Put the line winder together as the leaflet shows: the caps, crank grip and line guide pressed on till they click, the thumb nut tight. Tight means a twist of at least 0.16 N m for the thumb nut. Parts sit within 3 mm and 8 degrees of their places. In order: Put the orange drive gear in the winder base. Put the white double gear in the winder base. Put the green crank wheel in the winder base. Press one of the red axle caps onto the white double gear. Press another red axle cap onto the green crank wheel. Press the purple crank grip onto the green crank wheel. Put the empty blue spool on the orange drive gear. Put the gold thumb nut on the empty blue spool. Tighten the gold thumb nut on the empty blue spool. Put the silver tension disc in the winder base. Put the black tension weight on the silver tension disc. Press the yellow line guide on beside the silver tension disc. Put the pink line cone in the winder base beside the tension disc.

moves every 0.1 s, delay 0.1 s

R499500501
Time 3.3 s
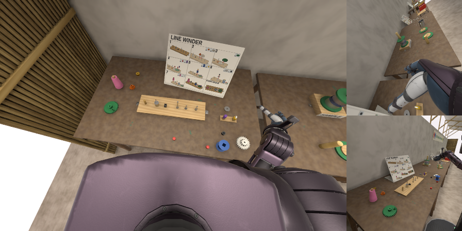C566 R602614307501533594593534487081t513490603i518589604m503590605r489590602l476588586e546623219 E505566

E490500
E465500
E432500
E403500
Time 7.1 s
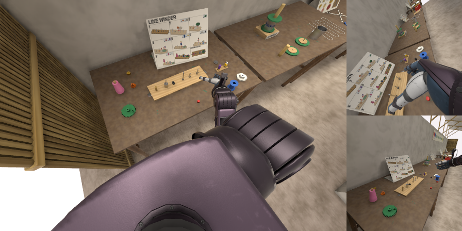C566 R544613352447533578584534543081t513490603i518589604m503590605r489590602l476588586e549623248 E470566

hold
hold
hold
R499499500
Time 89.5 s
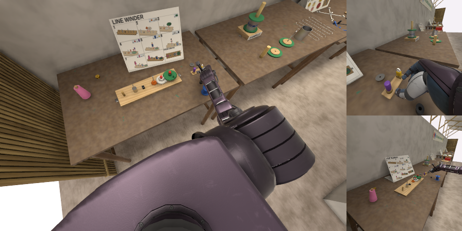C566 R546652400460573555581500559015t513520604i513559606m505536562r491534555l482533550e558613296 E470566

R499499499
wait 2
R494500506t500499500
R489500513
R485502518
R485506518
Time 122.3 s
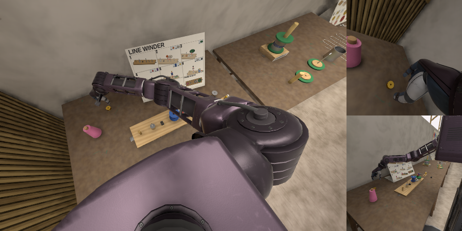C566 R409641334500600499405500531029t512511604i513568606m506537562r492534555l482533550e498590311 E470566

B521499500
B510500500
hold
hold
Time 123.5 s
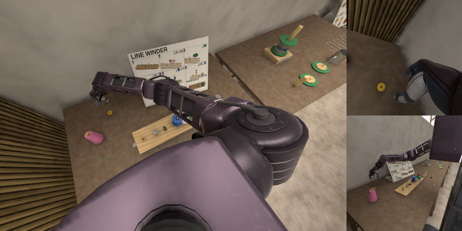C566 R409641335500600499405500531029t512511604i513568606m506537562r492534555l482533550e496590313 E470566

R500519499e500519500
R500523499e500524500
R500521499e500523500
R500514499e500516500
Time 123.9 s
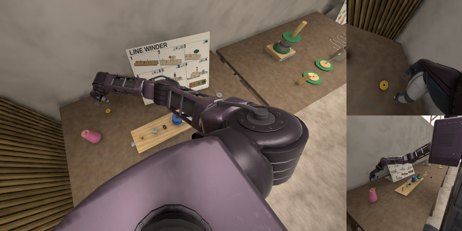C566 R409641335500600499405500531029t512511604i513568606m506537562r492534555l482533550e496590313 E470566

hold
hold
hold
hold
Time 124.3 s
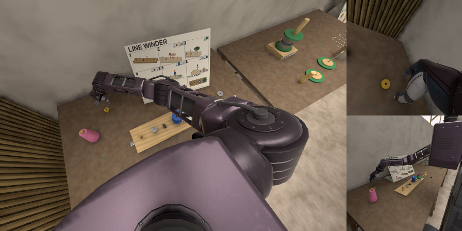C566 R409641335500600499405500531029t512511604i513568606m506537562r492534555l482533550e496591313 E470566

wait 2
Rt500496501i501505501m499500509
Rt500488501i504512501m498509527
Rt500482500i506518499m499534540
Rt501483498m500545533
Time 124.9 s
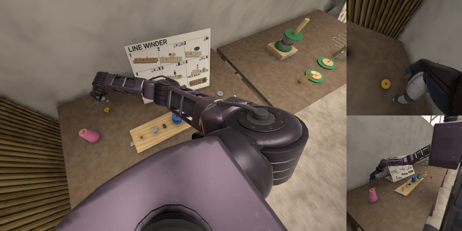C566 R409641335500600499405500531042t512503605i515577607m504539580r492534555l482533550e496591313 E470566

Ri504509498m501543517
Rm501526503
hold
hold
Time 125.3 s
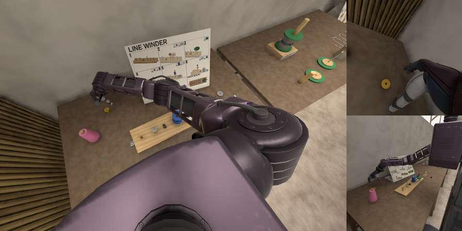C566 R409641335500600499405500531081t513490603i520589604m505587606r492534555l482533550e496591313 E470566

R499504494t500515501i500489501m501490500
R497508490t499516501i500488501
R496512487t499514501i500488500m500489500e497503496
R496512489t500511500i500490500m500489500e497499498
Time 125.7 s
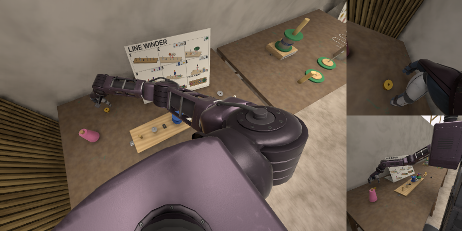C566 R408643332500600499405500531061t512504605i520577606m506579606r492534555l482533550e495591312 E470566

R497513491t500506500i500489500m500488500e497497500
R498515493t500505500i500494500m500489500e496497499
R499516495t500504500i500496500m500495500e496497499
R499515497i500497500m500497500e495497499
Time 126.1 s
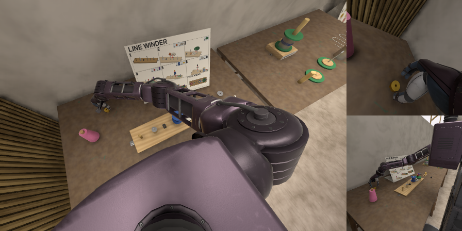C566 R407648330500600499405500531044t513510605i520567606m505567606r492534555l482533550e494591312 E470566

R500514499t500499500i500499500e495497498
R500512500t500504499i500497499m500496499r500500499l500500499e496499497
R500509500t500500499i500499500m500499500r500500501l499500500e496499497
R500507499t500507499i500496500m500497499r500500499l500500499e497499498
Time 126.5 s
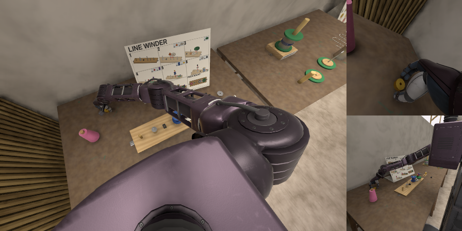C566 R407653330500600499405500531038t513513604i520565605m505564605r492534555l482533550e492590311 E470566

R500504499501500500500t500500501i500500501m500501500r500500501l500500501e498498500
Rt500500501i500501500l501500500e500499500
hold
Rt500499500
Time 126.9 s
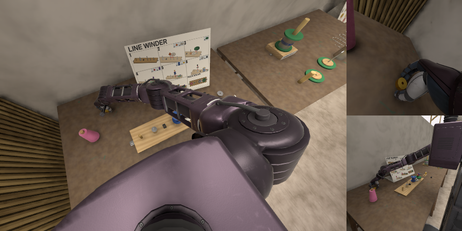C566 R407655330500600500405500531037t513515605i520564606m505564605r492534556l482533550e491589311 E470566

hold
Rt500506500i500495500m500495500
Rt500506500
Rt500506500i500495500m500495500
Rt500505500i500495500m500495500
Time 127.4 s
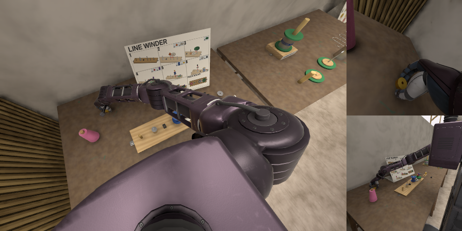C566 R407655330500600500405500531028t513519605i520560605m505559605r492534556l482533550e491589311 E470566

Rt500505500i500495500m500495500
Rt500505500i500495500m500495500
Rt500500499m500501500
Rt500507498m500497499r500500499
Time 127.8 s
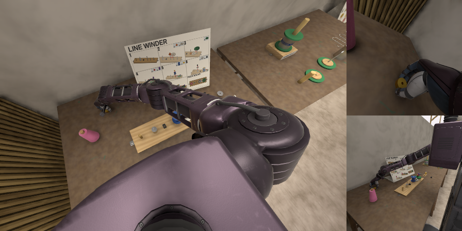C566 R407655330500600500405500531023t513521605i520556606m505557606r492534556l482533550e491589311 E470566

Rt501512497i499496499m500495498r500500498l500500498
Rt501514496i499495498m500494497r500500497
Rt501511497i499496498m500495498
Rt501510498r500500498l501500498
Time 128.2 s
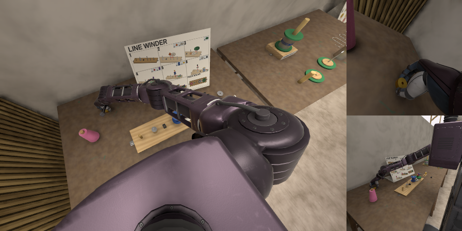C566 R407655330500600500405500531022t513522604i520556605m506557605r492534553l482533548e491589311 E470566

Rr500500498
Rr500500498l501500498
hold
R500498499r500500498l500500498
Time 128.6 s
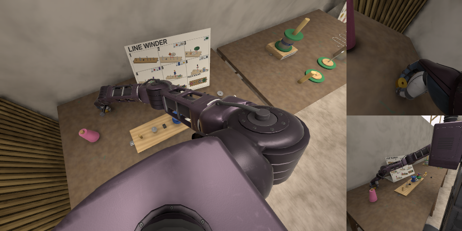C566 R407655330500600500405500531022t513522605i520556605m506557605r492533551l483533546e491589311 E470566

R500493499
R501486500
R504477502r500501498l500501499
R507470505
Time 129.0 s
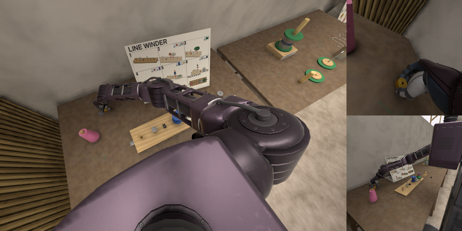C566 R407652330500600500405500531022t513522605i520556605m506557605r492533550l482533545e492589312 E470566

R510463508
R513458510
R515458511t501512497i500494499m499494498r500501499l500501499
R517461513t501513496m499493498
